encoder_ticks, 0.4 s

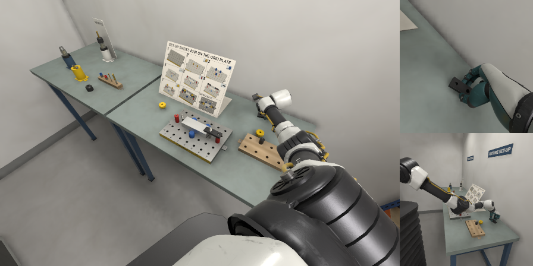R joints 18 49 47 27 -45 34, 391 -733 15, 0 0 -100, 58 -82 0, 23, tips 15 28 124, 24 66 125, 6 66 125, -10 40 63, -22 40 57. Torso joints 441. Base. Head -35 50. Camera 54 -51 679, 52 -37 -77, -58 -81 0
2251,2601,2587,2354,1532,2429,23,15,28,124,24,66,125,6,66,125,-10,40,63,-22,40,57,441,0,0,2048,1645,2621

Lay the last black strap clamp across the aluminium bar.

2189,2615,2729,2320,1446,2537,8,17,52,116,22,52,121,5,53,120,-10,40,59,-20,40,55,441,0,0,2048,1645,2621
